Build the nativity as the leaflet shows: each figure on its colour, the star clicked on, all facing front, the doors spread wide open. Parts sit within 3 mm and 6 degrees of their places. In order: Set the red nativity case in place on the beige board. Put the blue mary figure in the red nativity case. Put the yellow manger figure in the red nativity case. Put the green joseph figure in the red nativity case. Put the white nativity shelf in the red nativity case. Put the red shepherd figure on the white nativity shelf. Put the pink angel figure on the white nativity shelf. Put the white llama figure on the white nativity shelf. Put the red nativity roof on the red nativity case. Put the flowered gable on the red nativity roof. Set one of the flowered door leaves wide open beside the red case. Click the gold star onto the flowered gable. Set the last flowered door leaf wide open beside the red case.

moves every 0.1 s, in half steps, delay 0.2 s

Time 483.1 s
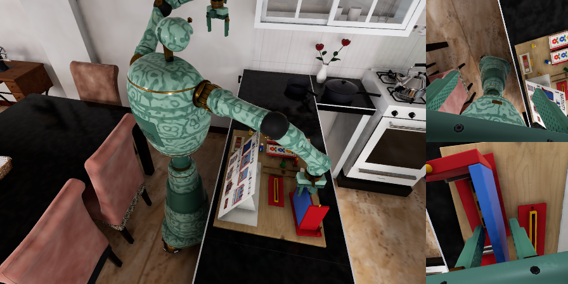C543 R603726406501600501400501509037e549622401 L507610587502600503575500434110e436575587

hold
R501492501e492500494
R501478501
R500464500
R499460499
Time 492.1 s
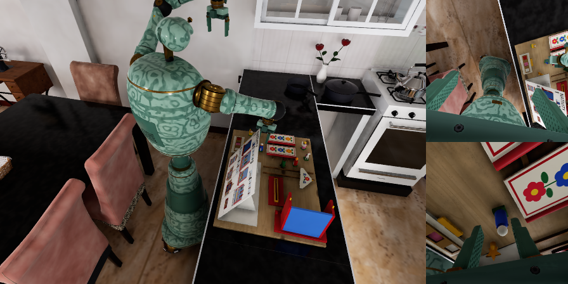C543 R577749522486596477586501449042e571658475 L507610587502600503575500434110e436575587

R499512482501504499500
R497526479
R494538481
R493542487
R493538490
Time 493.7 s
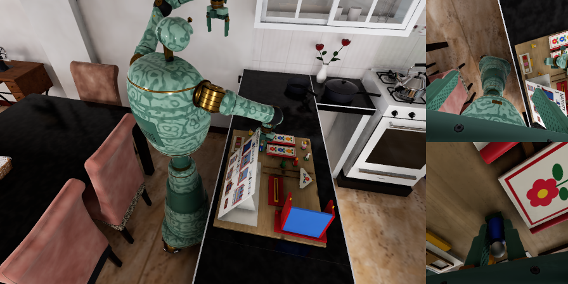C543 R576761517486597478585501447021e569664473 L507610587502600503575500434110e436575587

R500466500
R500468497
R499478499
hold
hold
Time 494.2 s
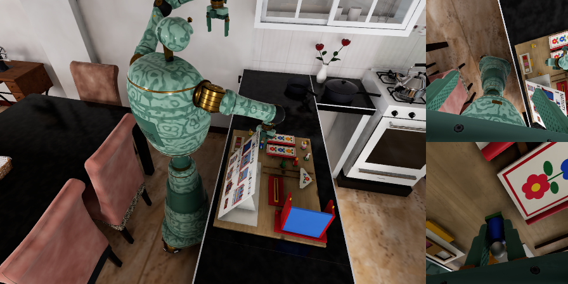C543 R576754517486597478585501447021e571660470 L507610587502600503575500434110e436575587

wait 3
R499498499
hold
hold
R506492478500516500500
R516482452499536499500
R525476430500554500500
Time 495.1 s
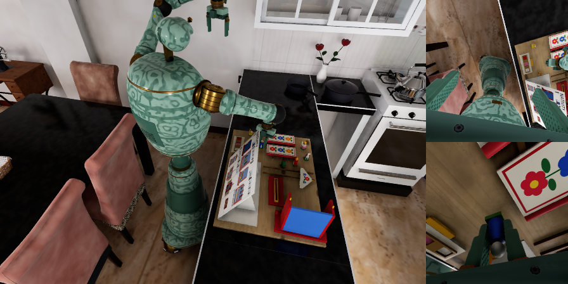C543 R576754516485597478584501446021e571659468 L507610587502600502575500434110e436575587

R528472419500562500500
R530472415500568500500
R530474415500568500500
R531476416500568500500
R533478415500568500500
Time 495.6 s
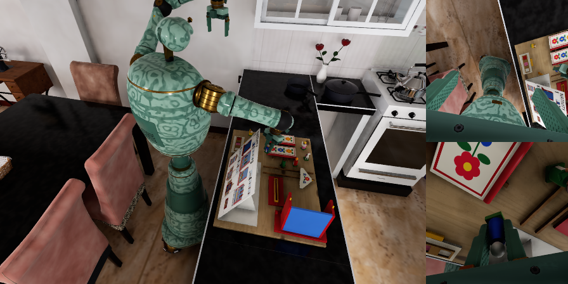C543 R583747497477597489545500411021e572653445 L507610587502600502575500434110e436575587

R533484415500568500500
R533488415500568500500
R533492415499568499500
R536494415499568499500
R536498415500566500500
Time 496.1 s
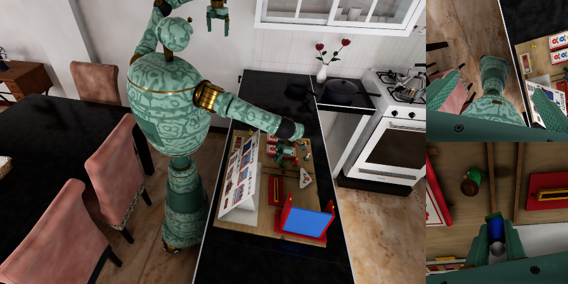C543 R591743475475597505484501401021e567647426 L507610587502600502575500434110e436575587

R536502415500566500500
R536508415500568500500
R537510414499568499500
R537512414499568499500
R536516415499566499500
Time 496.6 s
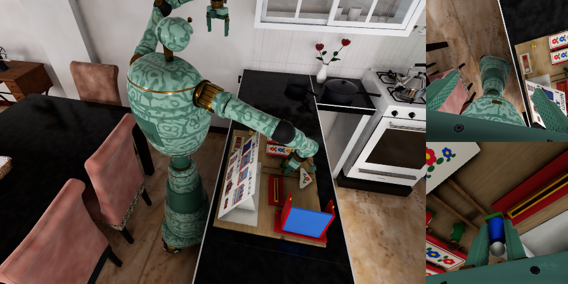C543 R601744452482596519429500430021e563642417 L507610587502600502575500434110e436575587

R534520416499564499500
R531524425499558499500
R523534446499542499500
R512542469500524500500
R505540487500510500500
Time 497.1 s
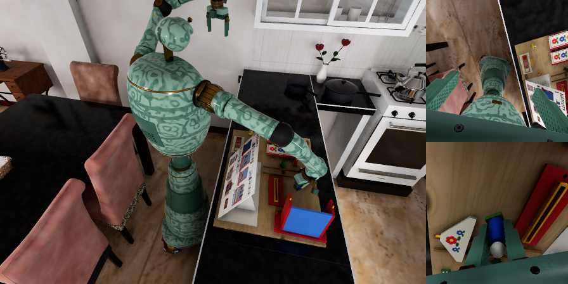C543 R610749431495597525402500479021e562646416 L507609587502600503575500434110e436575587

R500532497
R497516500
R497504500
hold
hold
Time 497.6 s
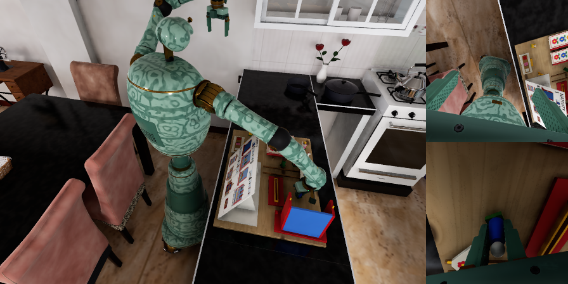C543 R611757428497597526401500486021e562653420 L507610587502600502575500434110e436575587

hold
R500502500
R500506500500502500500
R500508500
R500510500
R500510500
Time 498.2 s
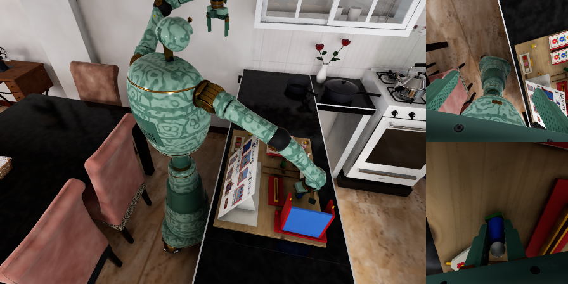C543 R611758428497597526401500487021e562654420 L507610587502600503575500434110e436575587

R499510501
R499508501
R499508499
R499508499
R500498500
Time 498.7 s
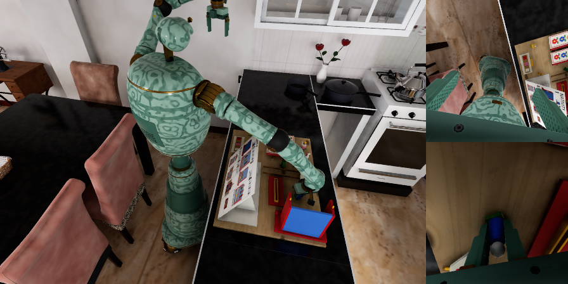C543 R611761429497597526401500487021e562657422 L507610587502600503575500434110e436575587

hold
R500500500
hold
hold
hold
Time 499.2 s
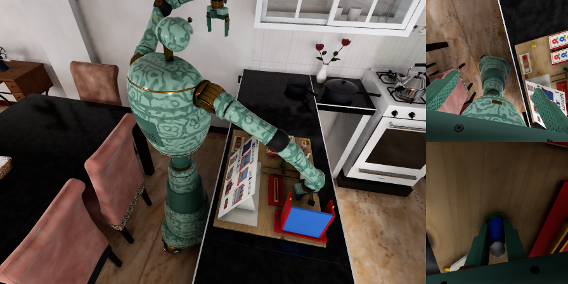C543 R612761429497597526401500487021e562657422 L507610587502600503575500434110e436575587

R499500499500500500510
R499500499500500500507
hold
hold
R500496500
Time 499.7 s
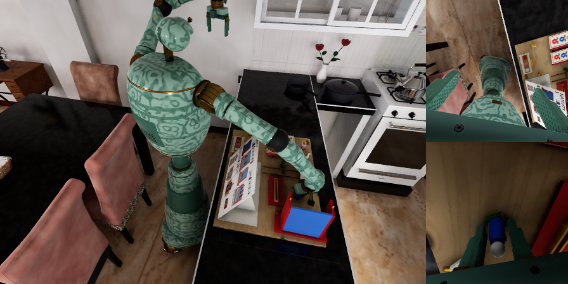C543 R611761428497597526401500487028e562657422 L507610587502600503575500434110e436575587

R500484497
R500468492
R502450487
R502438487503500497500
R505422490505494487500
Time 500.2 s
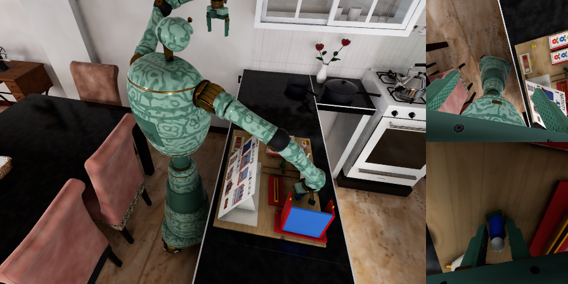C543 R612757427497597526401500487028e562651418 L507610587502600503575500434110e436575587

R506408497508486476500
R507394505511480462500
R507390510510478452500
R504408513505480446500
R501438513498484445503
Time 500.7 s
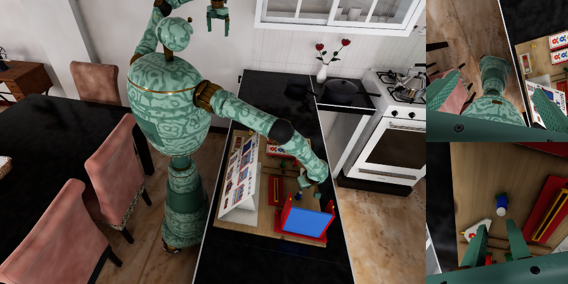C543 R613734426515594531405523478028e554626406 L507610587502600503575500434110e436575587

R501468513491490449500
R499486514483494456500
R497496514477498464500
R495498513473502471504
R494500511467504476500
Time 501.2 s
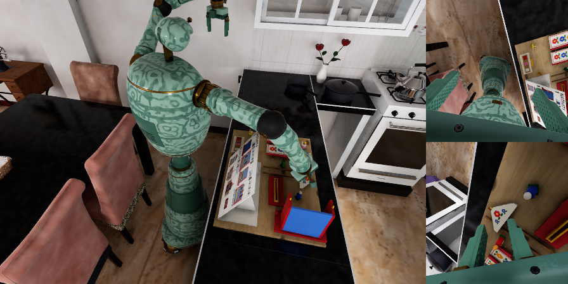C543 R613722429551581527427558464031e546618400 L507609587502600503575500434110e436575587

R493504510461504482500
R491510505456504491500
R491516503453504500504
R489536500449502507500
R489562500446498512500
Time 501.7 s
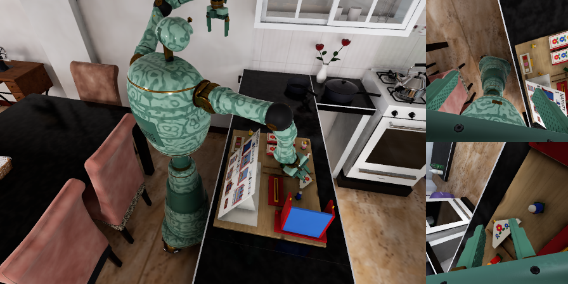C543 R611723431564577498434553446039e555618408 L507610587502600503575500434110e436575587

R489590497445496521500
R490608495450496525500
R492600497459496524500
R493576498470494517503
R497540500484496509500
